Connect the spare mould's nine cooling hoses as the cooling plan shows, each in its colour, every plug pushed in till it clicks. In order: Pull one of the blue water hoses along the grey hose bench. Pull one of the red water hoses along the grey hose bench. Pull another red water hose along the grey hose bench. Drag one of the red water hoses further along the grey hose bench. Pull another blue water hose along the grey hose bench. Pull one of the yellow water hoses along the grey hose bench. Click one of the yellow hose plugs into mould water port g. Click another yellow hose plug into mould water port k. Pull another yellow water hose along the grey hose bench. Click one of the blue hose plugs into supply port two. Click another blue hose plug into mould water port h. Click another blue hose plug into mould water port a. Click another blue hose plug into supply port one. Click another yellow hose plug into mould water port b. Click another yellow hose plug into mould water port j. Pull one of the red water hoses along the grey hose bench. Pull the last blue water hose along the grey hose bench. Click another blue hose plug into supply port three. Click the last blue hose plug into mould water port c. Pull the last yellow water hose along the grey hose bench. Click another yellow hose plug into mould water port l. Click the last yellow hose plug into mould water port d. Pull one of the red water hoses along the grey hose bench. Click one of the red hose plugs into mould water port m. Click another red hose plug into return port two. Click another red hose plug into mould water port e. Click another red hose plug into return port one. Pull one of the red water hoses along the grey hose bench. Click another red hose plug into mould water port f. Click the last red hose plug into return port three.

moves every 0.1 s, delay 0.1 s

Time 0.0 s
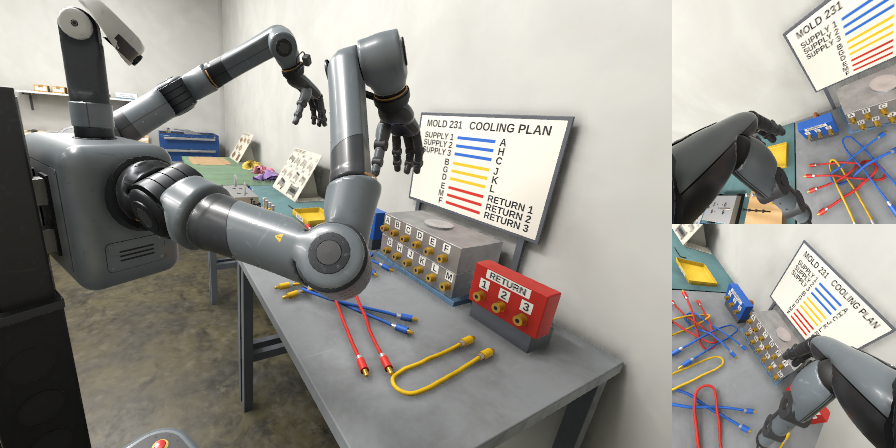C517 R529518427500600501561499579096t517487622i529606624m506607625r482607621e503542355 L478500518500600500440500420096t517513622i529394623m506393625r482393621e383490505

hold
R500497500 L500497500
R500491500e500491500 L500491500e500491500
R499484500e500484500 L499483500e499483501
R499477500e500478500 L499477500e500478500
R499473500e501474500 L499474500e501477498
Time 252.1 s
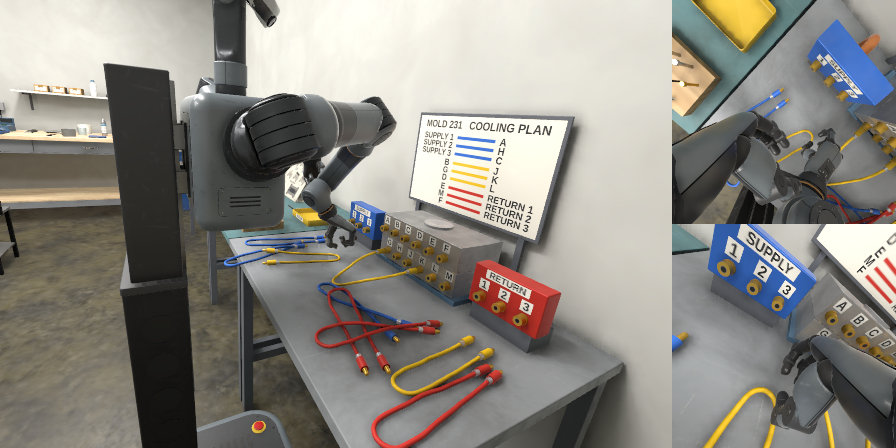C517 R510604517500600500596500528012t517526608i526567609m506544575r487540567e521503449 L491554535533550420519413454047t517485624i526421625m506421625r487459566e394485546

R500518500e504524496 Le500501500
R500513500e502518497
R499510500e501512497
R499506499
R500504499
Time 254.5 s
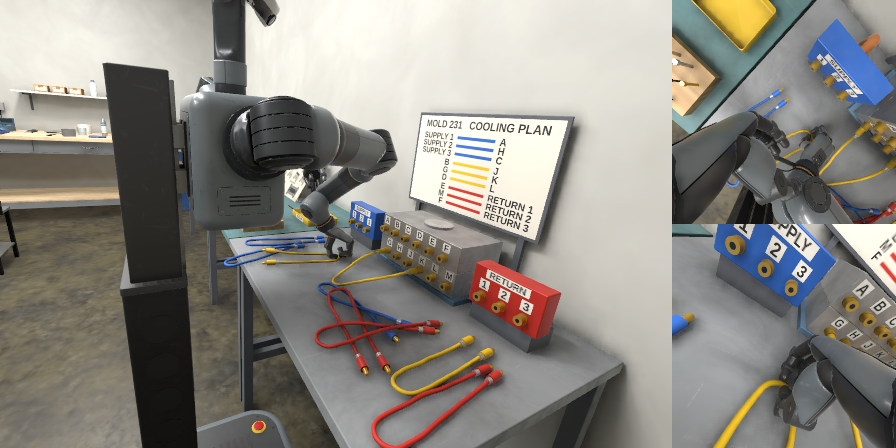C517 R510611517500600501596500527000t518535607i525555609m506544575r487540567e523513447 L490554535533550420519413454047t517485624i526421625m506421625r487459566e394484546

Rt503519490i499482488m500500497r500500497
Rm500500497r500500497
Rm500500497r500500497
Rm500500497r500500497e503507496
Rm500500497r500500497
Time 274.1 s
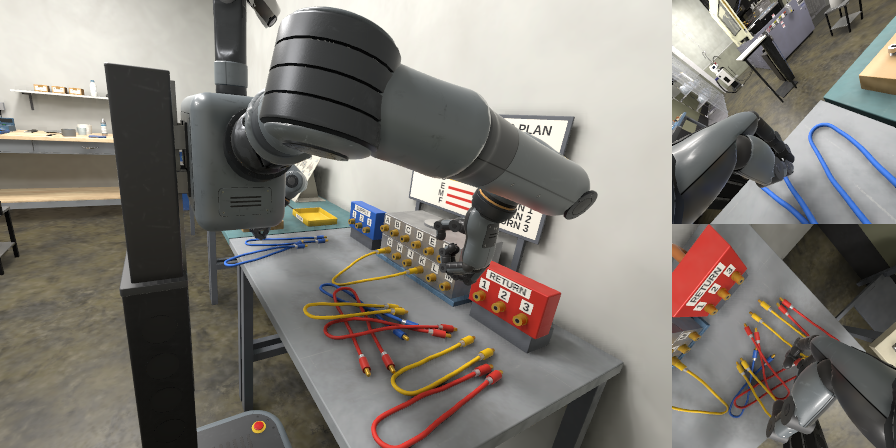C517 R554552397452549572527587459029t517515608i527578609m506544575r487540567e498492320 L441597522500600501597500523000t516459623i524448625m506450624r487459561e408495554

hold
L500508500
L500516500e511506503
Re499496500 L500521500t501497499i500503499
L502523501
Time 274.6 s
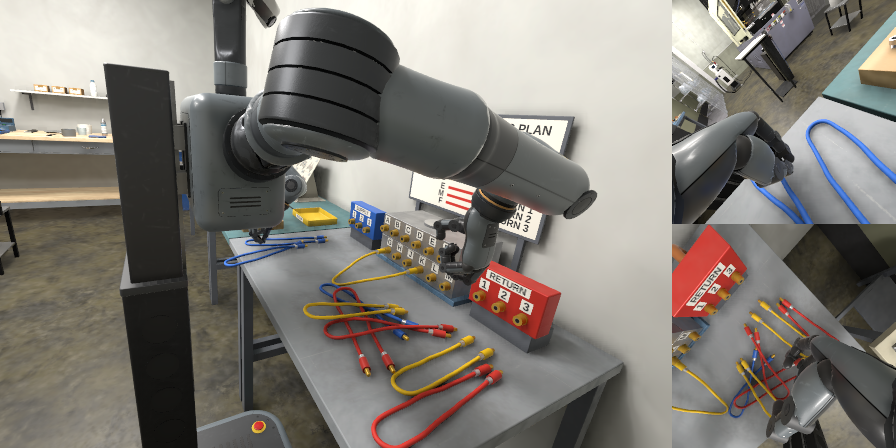C517 R554552397452549573527587459029t517515608i527578609m506544575r487540567e498491320 L441603522500600501597500523000t516459623i524448625m506450624r487459561e412498556

L510518501
L519509502
L526503501
L529503500t502485495i499508497m500506497
L529502495t504473488i499516494m500513493r500500499
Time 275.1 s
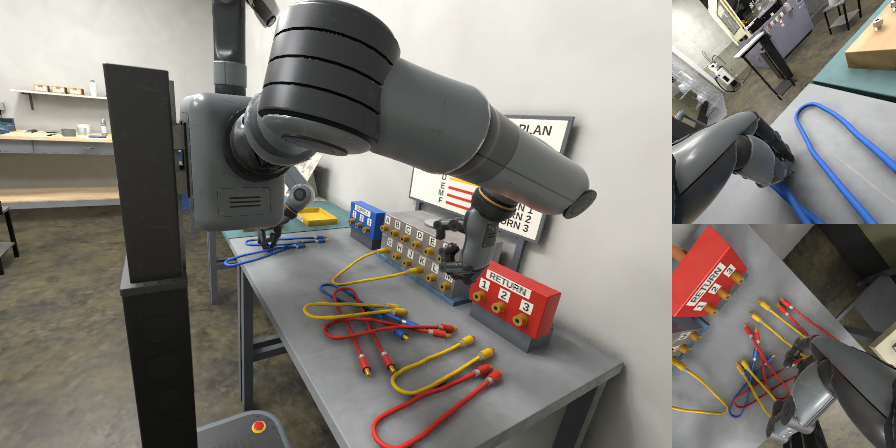C517 R553552397452549572527587459029t517515608i527578609m506544575r487540567e498491320 L451608523499600501597500523000t517458623i524448625m506450624r487459561e422504558

L528502490499500499500t505468484i498519492m500516491r500499498
L525503485t505470484r500499497
L524503481
L523503479i498519491r500499498
L522503479
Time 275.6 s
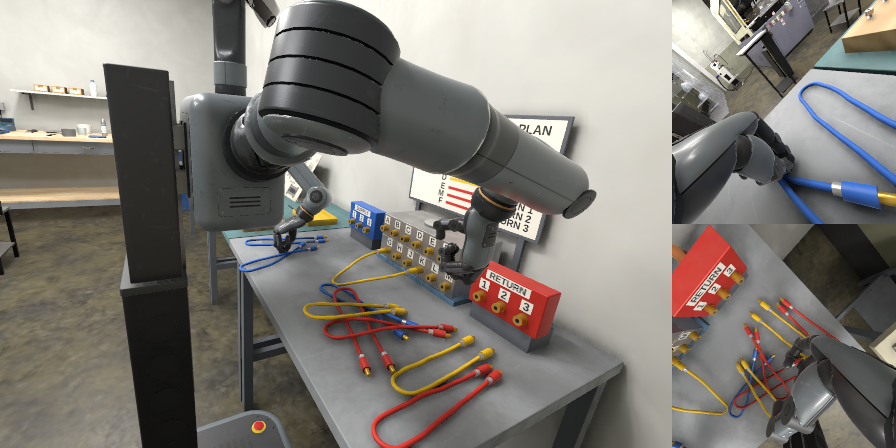C517 R553552397452550572527587459029t517515608i527578609m506544575r487540567e498491320 L465608515499600501597500523000t516456622i524449625m506453623r487457558e435509558

L522502479r500500499
L522502479r500500499e526509493
L521502479
L521502479
L522502479
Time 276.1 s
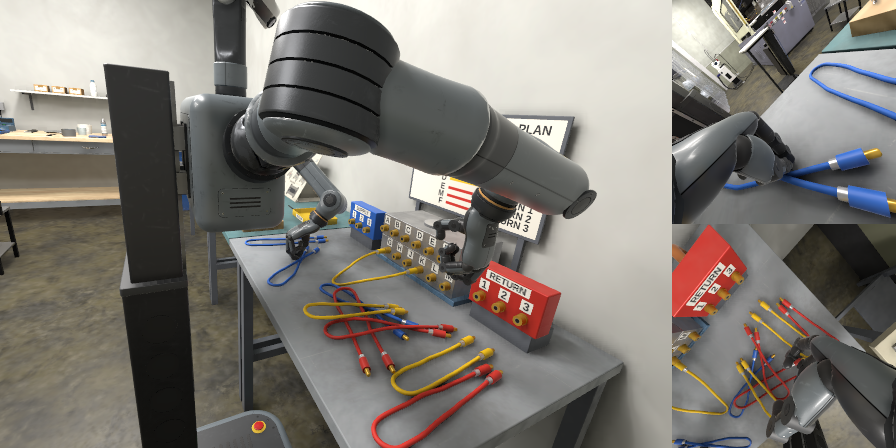C517 R553552397452550572527587459029t517515608i527578609m506544575r487540567e498491320 L477608504500600501597500523000t516456622i524449625m506453623r486457557e449514554

L521502482
L515502498
L508502516
L503502526
L499502530
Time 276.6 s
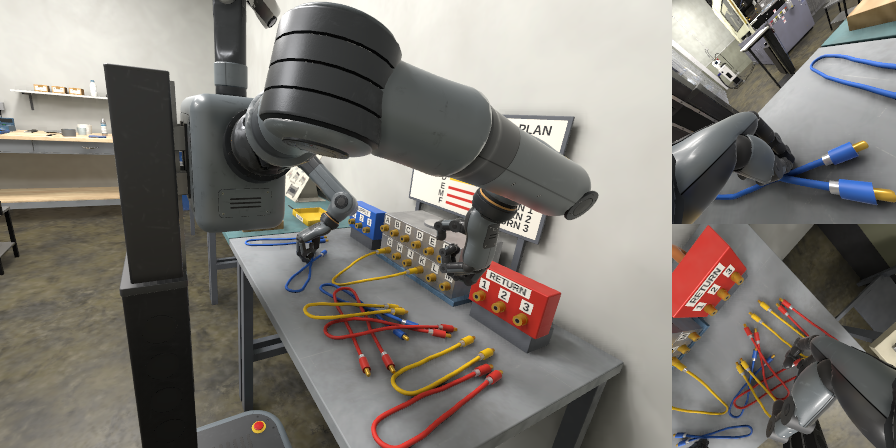C517 R554552397452549573527587459029t517515608i527578609m506544575r487540567e498491320 L483608506500600500597500523000t516456622i524449625m506453623r486457556e452515553

L498502532
L498502532
L499502531
L500502531
L502502531t503483493i499510495m500505496
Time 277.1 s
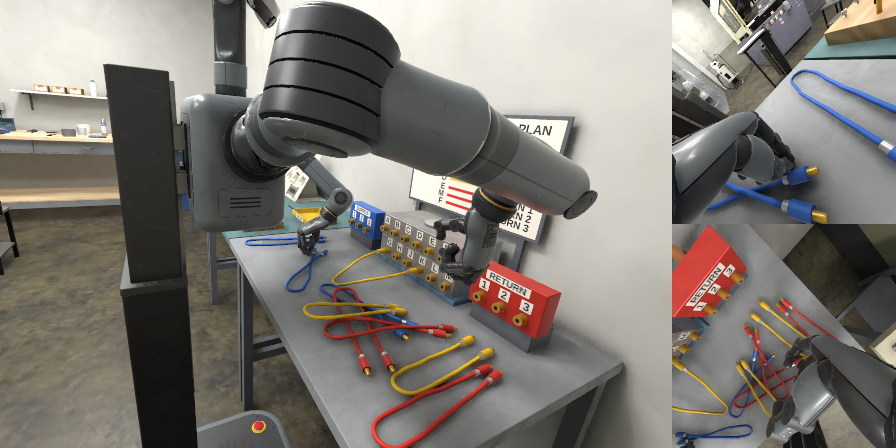C517 R553552397452549573527587459029t517515608i527578609m506544575r487540567e498491320 L482608522500600500597500523000t516456622i524449625m506453623r486457556e445512556

L503502531t502486494i499509496m500504497
L505502531t502489495i499507497m500502498r500499498
L505502530t501491496i500506498m500502499
L504502531t500497498i500503499m500499500r500499498
L501502531t500501500i500501500m500498501e497495501
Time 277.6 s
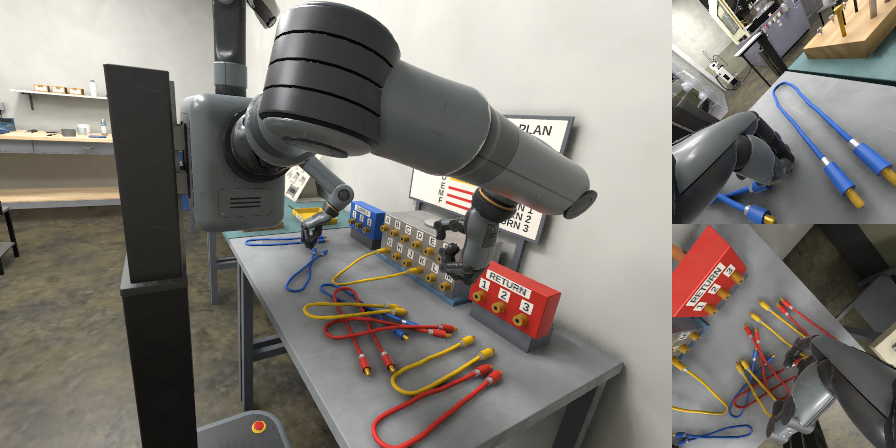C517 R553552397452549572527587459029t517515608i527578609m506544575r487540567e498491320 L484608538500600500597500523000t516457622i524448625m506451624r486456555e442511557

L496502531m500498501r500501502
L493501530t500500499i500500499r500502504
L492496527t500494497i500504498m500503499r500502505
L492488522t502481491i499511495m500510495
L495473512t505470485i499518492m500515491r500500501
